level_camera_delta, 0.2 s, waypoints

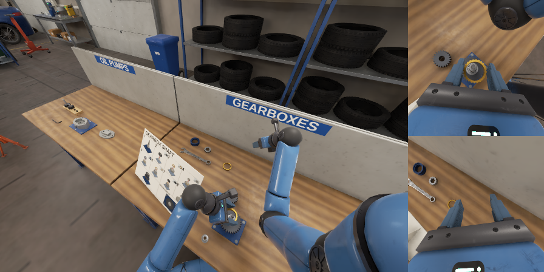R 295 581 514, -11 82 56, 98 0 18, 62. L 109 630 194, 62 78 2, 3 0 -100, 53. Base. Camera 799, 0 71 70, 100 0 0

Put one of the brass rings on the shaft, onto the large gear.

R500500500 L513509504500501500490 B500500500
